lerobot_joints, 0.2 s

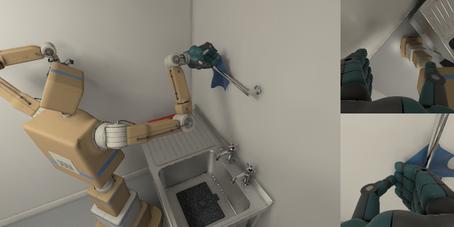R joints 55 45 105 -5 -92 -148, 679 -489 1615, 80 -59 -14, -11 8 -99, 0, tips 0 -15 180, 43 3 183, 14 3 183, -14 4 183, -43 3 183. L joints 26 132 128 -42 87 -55, 282 336 1448, 0 0 -100, 0 -100 0, 156, tips 0 97 180, 43 -93 183, 14 -93 183, -14 -93 183, -43 -93 183. Torso joints 732. Camera -364 -722 2098, 67 35 -66, 41 -91 -7
{"right_j1.pos": 54.8, "right_j2.pos": 44.7, "right_j3.pos": 104.8, "right_j4.pos": -4.6, "right_j5.pos": -92.3, "right_j6.pos": -148.1, "right_grip.pos": 0, "right_thumb_x.pos": 0.0, "right_thumb_y.pos": -15.0, "right_thumb_z.pos": 179.6, "right_index_x.pos": 42.7, "right_index_y.pos": 3.4, "right_index_z.pos": 183.5, "right_middle_x.pos": 14.2, "right_middle_y.pos": 3.5, "right_middle_z.pos": 183.5, "right_ring_x.pos": -14.2, "right_ring_y.pos": 3.5, "right_ring_z.pos": 183.5, "right_little_x.pos": -42.7, "right_little_y.pos": 3.4, "right_little_z.pos": 183.4, "left_j1.pos": 25.8, "left_j2.pos": 131.6, "left_j3.pos": 128.1, "left_j4.pos": -41.7, "left_j5.pos": 86.7, "left_j6.pos": -55.2, "left_grip.pos": 100, "left_thumb_x.pos": 0.0, "left_thumb_y.pos": 96.6, "left_thumb_z.pos": 180.2, "left_index_x.pos": 42.7, "left_index_y.pos": -93.4, "left_index_z.pos": 183.4, "left_middle_x.pos": 14.2, "left_middle_y.pos": -93.4, "left_middle_z.pos": 183.4, "left_ring_x.pos": -14.2, "left_ring_y.pos": -93.4, "left_ring_z.pos": 183.4, "left_little_x.pos": -42.7, "left_little_y.pos": -93.4, "left_little_z.pos": 183.4, "t1.pos": 732.3}

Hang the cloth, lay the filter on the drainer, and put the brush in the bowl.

{"right_j1.pos": 55.3, "right_j2.pos": 41.4, "right_j3.pos": 110.3, "right_j4.pos": -6.5, "right_j5.pos": -102.2, "right_j6.pos": -149.6, "right_grip.pos": 0, "right_thumb_x.pos": 0.0, "right_thumb_y.pos": 6.7, "right_thumb_z.pos": 168.8, "right_index_x.pos": 42.7, "right_index_y.pos": -6.4, "right_index_z.pos": 178.9, "right_middle_x.pos": 14.2, "right_middle_y.pos": -6.4, "right_middle_z.pos": 178.9, "right_ring_x.pos": -14.2, "right_ring_y.pos": -6.4, "right_ring_z.pos": 178.9, "right_little_x.pos": -42.7, "right_little_y.pos": -6.4, "right_little_z.pos": 178.9, "left_j1.pos": 25.7, "left_j2.pos": 131.6, "left_j3.pos": 128.1, "left_j4.pos": -41.7, "left_j5.pos": 86.6, "left_j6.pos": -55.3, "left_grip.pos": 100, "left_thumb_x.pos": 0.0, "left_thumb_y.pos": 96.6, "left_thumb_z.pos": 180.2, "left_index_x.pos": 42.7, "left_index_y.pos": -93.4, "left_index_z.pos": 183.4, "left_middle_x.pos": 14.2, "left_middle_y.pos": -93.4, "left_middle_z.pos": 183.4, "left_ring_x.pos": -14.2, "left_ring_y.pos": -93.4, "left_ring_z.pos": 183.4, "left_little_x.pos": -42.7, "left_little_y.pos": -93.4, "left_little_z.pos": 183.4, "t1.pos": 732.2}
